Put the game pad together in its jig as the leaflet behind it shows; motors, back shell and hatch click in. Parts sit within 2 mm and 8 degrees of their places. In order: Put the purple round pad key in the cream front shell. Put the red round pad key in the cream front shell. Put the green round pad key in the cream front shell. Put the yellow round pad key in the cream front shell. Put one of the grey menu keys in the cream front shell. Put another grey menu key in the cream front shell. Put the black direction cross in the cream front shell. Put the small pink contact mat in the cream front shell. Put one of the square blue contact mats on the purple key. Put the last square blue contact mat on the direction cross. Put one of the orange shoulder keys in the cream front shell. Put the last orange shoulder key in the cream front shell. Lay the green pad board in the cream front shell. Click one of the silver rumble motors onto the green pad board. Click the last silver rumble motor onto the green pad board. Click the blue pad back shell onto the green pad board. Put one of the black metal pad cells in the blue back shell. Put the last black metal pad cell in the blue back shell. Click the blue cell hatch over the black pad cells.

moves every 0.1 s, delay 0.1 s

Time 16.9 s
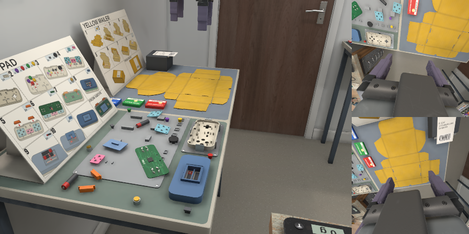C527 R502549576500600500524500597094e582501617 L525544502500600500524500597094e614494502

hold
R500503500 L500503500
R500509500e500509500 L500509500e500509500
R500516500e500517500 L500515500e500517499
R500516500e500519500 L500516500e500519499
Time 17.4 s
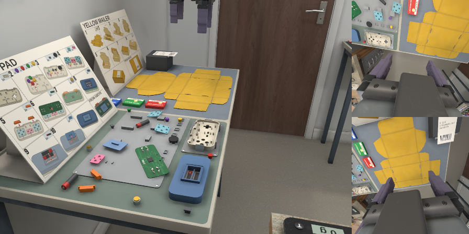C527 R502553576500600500524500597094e583504617 L525548502500600500524500597094e615498502

R500510500e500513500 L500511500e500513500
hold
hold
hold
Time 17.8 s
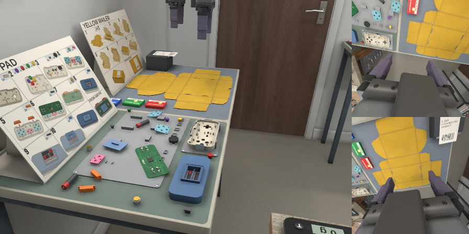C527 R502555576500600500524500597094e583508617 L525551502500600500523500597094e615502502

R500501500
hold
B500502500
B502508500
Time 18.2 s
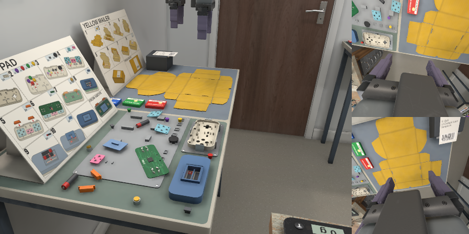C527 R502556576500600500524500597094e583508617 L525551502500600500524500597094e615501502

B504517500
B506527500
B508537500
B510546500
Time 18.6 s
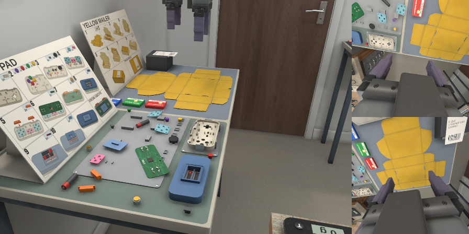C527 R497556566500600500524500597094e577508606 L520551492500600500524500597094e609501491

B511552500
B512557501
B513562501
B514564500
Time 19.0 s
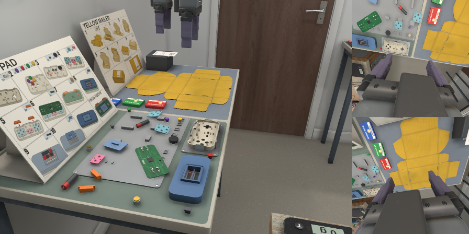C527 R488556545500600500523500597094e569508590 L510551472500600500523500597094e602501475

B514564500
B513563500
B512560500
B512556500
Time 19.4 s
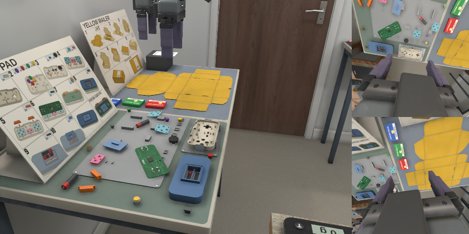C527 R473556515500600500523500597094e554508557 L496551442500600500523500597094e586501442

B511550501
B509543501
B507535500
B506526500
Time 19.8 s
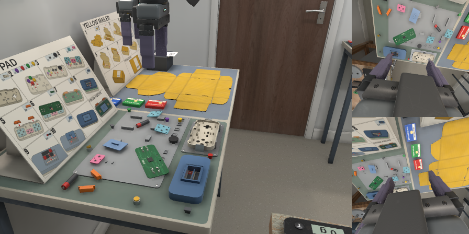C527 R465556497500600500523500597094e545508539 L487551423500600500523500597094e577501424

B504516500
hold
hold
hold
